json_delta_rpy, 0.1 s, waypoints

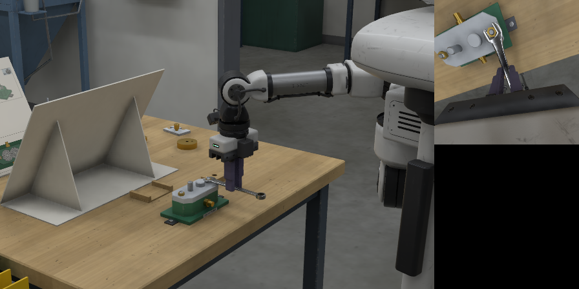R 692 -6 67, 1 -1 -100, 6 -100 1, 13. Base. Camera -402 1027 683, 70 -63 -33, -67 -74 0

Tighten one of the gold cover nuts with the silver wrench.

{"arm": {"position": {"x": 0.6, "y": 19.0, "z": -2.0}, "rotation": {"roll": 1.0, "pitch": 0.4, "yaw": -12.5}, "grip": 0.00}, "base": {"forward": 0.2, "left": 0.0, "turn_left": 0.0}}
